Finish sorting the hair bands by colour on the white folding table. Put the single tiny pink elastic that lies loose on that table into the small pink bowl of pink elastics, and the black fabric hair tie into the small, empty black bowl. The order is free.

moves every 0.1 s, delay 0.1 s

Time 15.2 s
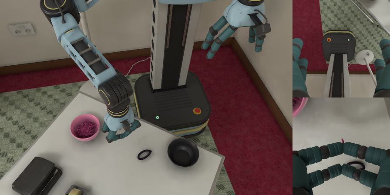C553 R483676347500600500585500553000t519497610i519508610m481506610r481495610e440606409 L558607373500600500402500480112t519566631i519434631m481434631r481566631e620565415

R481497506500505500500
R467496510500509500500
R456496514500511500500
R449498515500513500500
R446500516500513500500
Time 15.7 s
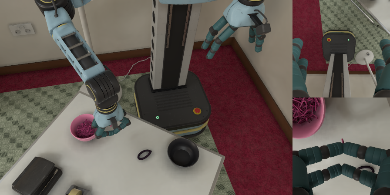C553 R473675350500600500589500545000t519497610i519508610m481506610r481495610e436604413 L558607373500600500402500480112t519566631i519434631m481434631r481566631e620565415

R449503515500513500500
R455505514500512500500
R464506511500510501500
R473506509500507501500
R483504506
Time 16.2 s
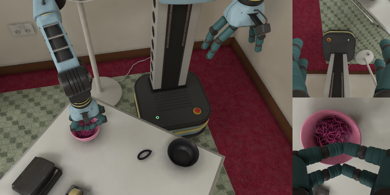C553 R455676355500600500595500531000t519497610i519508610m481506610r481495610e429599423 L558607373500600500402500480112t519566631i519434631m481434631r481566631e620565415

R491503503500502500500
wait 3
R501500501
hold
hold
R501500501
hold
R501500501
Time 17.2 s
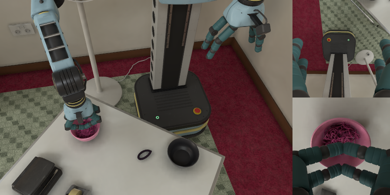C553 R451677356500600500596500528000t519497610i519508610m481506610r481495610e428598424 L558607373500600500402500480112t519566631i519434631m481434631r481566631e620565415

R501500501
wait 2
R500510501
R500519501
R500524501
R500523501
R500516501
